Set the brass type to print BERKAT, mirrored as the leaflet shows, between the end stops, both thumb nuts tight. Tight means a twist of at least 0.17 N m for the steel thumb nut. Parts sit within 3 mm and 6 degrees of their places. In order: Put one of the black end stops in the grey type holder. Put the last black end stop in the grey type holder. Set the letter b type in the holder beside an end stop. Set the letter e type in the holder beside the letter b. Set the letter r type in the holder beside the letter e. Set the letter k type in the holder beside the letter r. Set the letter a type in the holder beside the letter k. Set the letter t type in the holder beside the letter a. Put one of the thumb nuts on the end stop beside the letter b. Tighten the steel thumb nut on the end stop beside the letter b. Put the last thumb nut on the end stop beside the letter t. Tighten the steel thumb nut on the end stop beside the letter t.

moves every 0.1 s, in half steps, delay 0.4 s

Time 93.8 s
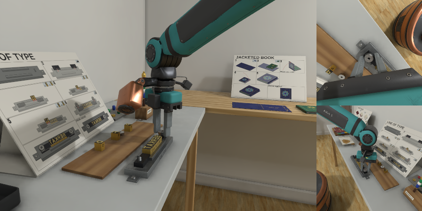C513 R505558409499600500571501430026

R500496498500574500500
R500496498500614500500
R502496498500636500500
R502498496500644500500
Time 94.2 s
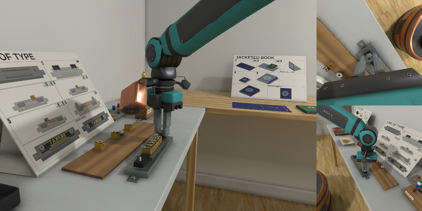C513 R505558409499600500574501433022

R502498496500646502500
R502498496500648502500
R502498496500648502500
R502498494500648500500
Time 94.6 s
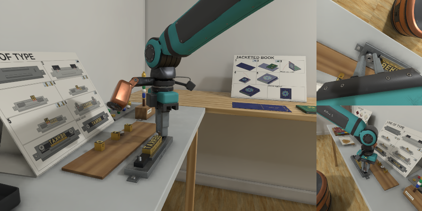C513 R504558410500600500533500406022

R502498494500646500500
R502498494500646500500
R502498494500646500500
R500498492500648500500
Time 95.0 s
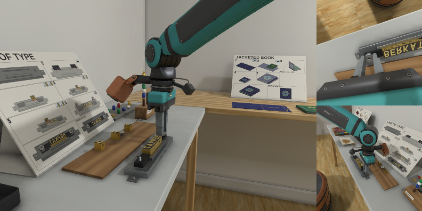C513 R504558410500600500454500411022

R500498492500648500500
R500498492500648500500
R500498492500648500500
R498498492498648502500
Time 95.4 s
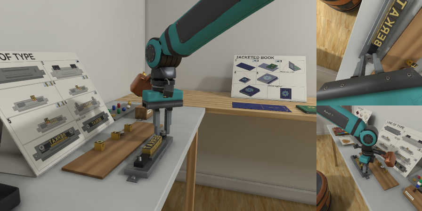C513 R505558410500600500404500472022

R498498492498648502500
R498498494498646502500
R498498494498646502500
R496498494500646502500
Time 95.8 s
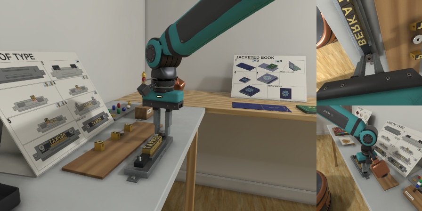C513 R505558410500600501414500551022

R496498494500648502500
R496498494500648502500
R496498496500624502500
R496498496498580502500
